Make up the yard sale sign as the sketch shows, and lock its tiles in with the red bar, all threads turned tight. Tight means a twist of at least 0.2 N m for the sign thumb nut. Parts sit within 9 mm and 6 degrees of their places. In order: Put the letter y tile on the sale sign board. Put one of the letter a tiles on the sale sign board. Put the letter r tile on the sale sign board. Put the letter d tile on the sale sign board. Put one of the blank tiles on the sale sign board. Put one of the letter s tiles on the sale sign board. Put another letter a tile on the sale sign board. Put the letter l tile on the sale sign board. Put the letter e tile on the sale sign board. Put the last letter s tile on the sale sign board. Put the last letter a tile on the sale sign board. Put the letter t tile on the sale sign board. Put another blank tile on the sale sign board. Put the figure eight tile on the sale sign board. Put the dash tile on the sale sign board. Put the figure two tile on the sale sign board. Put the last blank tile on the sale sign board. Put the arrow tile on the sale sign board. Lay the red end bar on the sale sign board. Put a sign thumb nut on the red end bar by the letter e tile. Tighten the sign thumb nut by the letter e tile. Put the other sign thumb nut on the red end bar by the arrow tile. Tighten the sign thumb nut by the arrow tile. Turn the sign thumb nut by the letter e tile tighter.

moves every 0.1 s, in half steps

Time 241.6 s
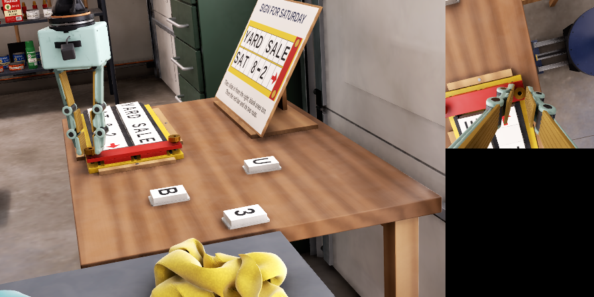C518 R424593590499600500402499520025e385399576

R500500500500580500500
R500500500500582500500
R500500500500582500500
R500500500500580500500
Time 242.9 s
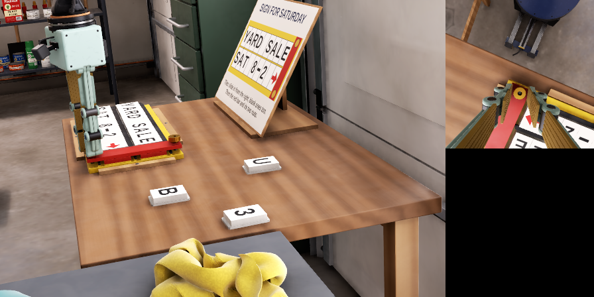C518 R424593590500600501450499587034e385399576

R500500500500472500500
R500500500500440500500
R500500500500422500500
R500500500500418500500
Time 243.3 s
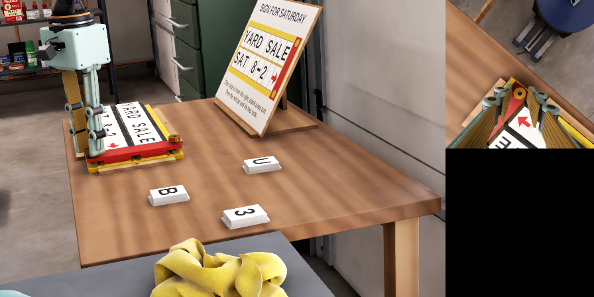C518 R424593590500600500422499563034e385399576

R500500500500420500500
R500500500500420500500
R500500500500420500500
R500500500500420500500
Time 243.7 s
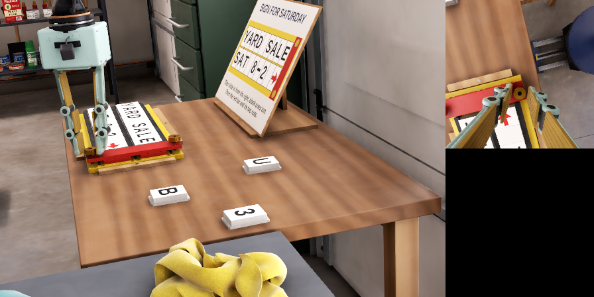C518 R424593590499600500400499506034e385399576

R500500500500420500500
R500500500500418500500
R500500500500418500500
R500500500500420500500
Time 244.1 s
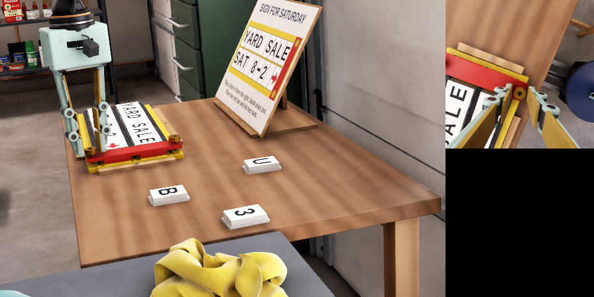C518 R424593590499600500415500447034e385399576

R500500500500420500500
R500500500500420500500
R500500500500420500500
R500500500500420500500
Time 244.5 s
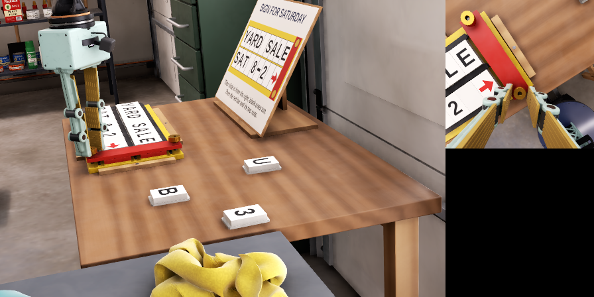C518 R424593590500600500461500408034e385399576

R500500500500418500500
R500500500500418500500
R500500500500420500500
R500500500500420500500
